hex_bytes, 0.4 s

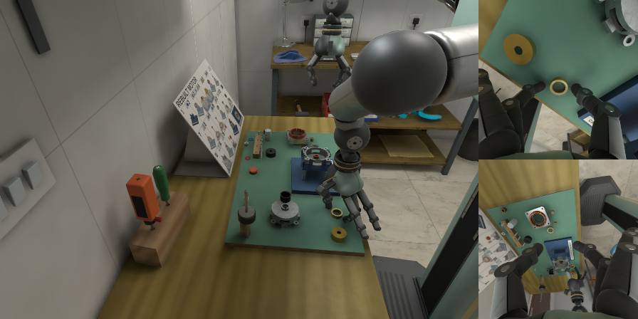R 274 379 968, -5 98 -17, 97 0 -25, 48, tips 0 -34 145, 23 100 132, 0 32 146, -23 100 132. L 242 586 576, 1 100 -2, -55 2 84, 41, tips 0 30 145, 23 -102 129, 0 -29 147, -23 -102 129. Base. Camera 1459, -2 58 82, 100 4 0

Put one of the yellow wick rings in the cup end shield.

8047FE8018008008009DC8008008008008008008008008008008008007FC802800800800800C6A8007BE7FF800800800800852800800800800800800800
